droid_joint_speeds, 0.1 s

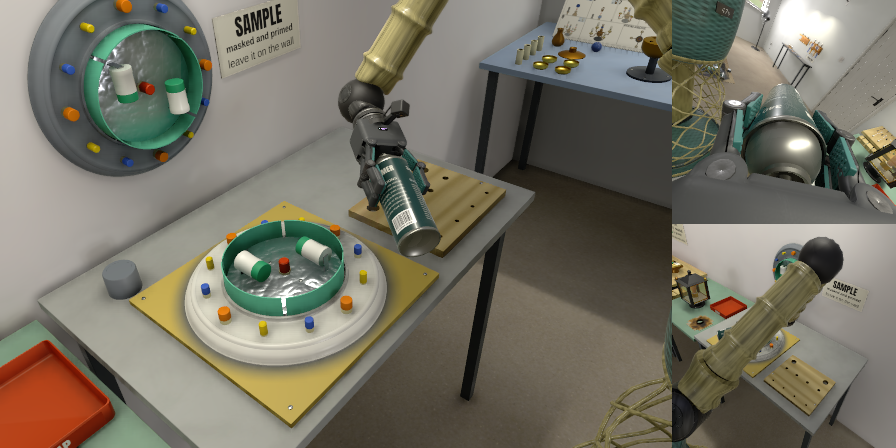R joints 142 37 -1 114 32 -75 22, 560 -235 225, -30 92 -25, 90 36 23, 64. Torso joints 630. Base. Camera 577 494 691, 9 -80 -59, -100 -9 -3

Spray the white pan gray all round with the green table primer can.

[0.01, -0.18, 0.07, 0.17, -0.12, 0.12, -0.03, 0.51, 0.000, 0.000, 0.000, 0.00]
